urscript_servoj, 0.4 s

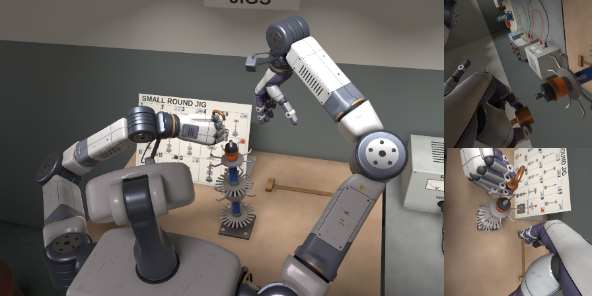R joints 124 27 -83 72 115 -107 -3, 503 -130 447, -23 -35 -91, 50 76 -42, 96, tips 15 -13 123, 21 106 124, 4 106 125, -13 107 121, -28 104 102. L joints 82 42 -50 124 72 -59 -47, 514 31 386, 89 -24 -40, 27 96 4, 12, tips 16 -28 124, 16 -64 126, 7 -45 63, -10 -43 56, -22 -42 51. Torso joints 632. Base. Camera -361 -301 1075, 73 27 -63, 29 -95 -8
servoj([2.1565, 0.4668, -1.4536, 1.2544, 2.0092, -1.8619, -0.0485]) # right
rq_move(0) # right
set_thumb([0.015, -0.013, 0.123]) # right
set_index([0.021, 0.106, 0.124]) # right
set_middle([0.004, 0.106, 0.125]) # right
set_ring([-0.013, 0.107, 0.121]) # right
set_little([-0.028, 0.104, 0.102]) # right
servoj([1.4246, 0.7297, -0.8644, 2.1715, 1.2624, -1.0364, -0.8260]) # left
rq_move(223) # left
set_thumb([0.016, -0.028, 0.124]) # left
set_index([0.016, -0.064, 0.126]) # left
set_middle([0.007, -0.045, 0.063]) # left
set_ring([-0.010, -0.043, 0.056]) # left
set_little([-0.022, -0.042, 0.051]) # left
set_torso([0.632])
set_base([0.000, 0.000, 0.0000])

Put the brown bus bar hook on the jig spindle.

servoj([2.1573, 0.4650, -1.4535, 1.2547, 2.0095, -1.8618, -0.0464]) # right
set_thumb([0.015, -0.012, 0.123]) # right
set_middle([0.004, 0.106, 0.126]) # right
servoj([1.4166, 0.6604, -0.9015, 2.1782, 1.1617, -1.0381, -0.7476]) # left
rq_move(255) # left
set_thumb([0.016, -0.045, 0.119]) # left
set_index([0.018, -0.047, 0.120]) # left
set_ring([-0.010, -0.043, 0.055]) # left
set_little([-0.021, -0.042, 0.051]) # left
set_base([0.000, 0.000, 0.0001])
